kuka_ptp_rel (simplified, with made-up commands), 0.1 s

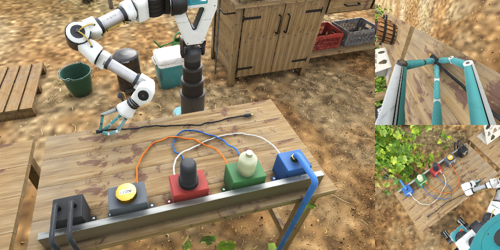R joints 82 69 -122 123 44 -104 -19, 395 -537 792, -5 -74 -67, 5 67 -74, 11, tips 0 -15 198, 11 4 198, -8 3 199. Torso joints 333. Base. Camera 1380 -362 1705, -70 16 -69, 24 97 -1

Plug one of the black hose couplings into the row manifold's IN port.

PTP_REL {A1 0.19, A2 0.21, A3 -0.06, A4 0.31, A5 -0.33, A6 -0.02, A7 -0.48}
GRIP(0.0)
